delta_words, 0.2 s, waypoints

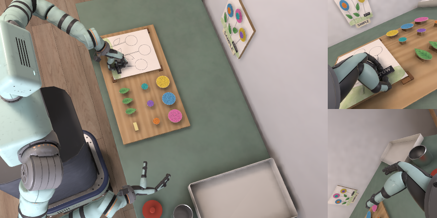R 91 1264 271, 41 -5 91, 85 38 -36, 81, tips 13 -10 103, 18 89 104, 3 90 105. L -74 1441 764, 8 90 -42, -94 -7 -34, 11, tips 14 -21 91, 15 -54 91, 5 -36 58. Base. Camera 1465, 9 92 37, 100 -9 0

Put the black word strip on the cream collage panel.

R right 0 tipaway 0 L left 1 up 3 tipaway 2 open 10t500504499i499489501m500500504 B500500500
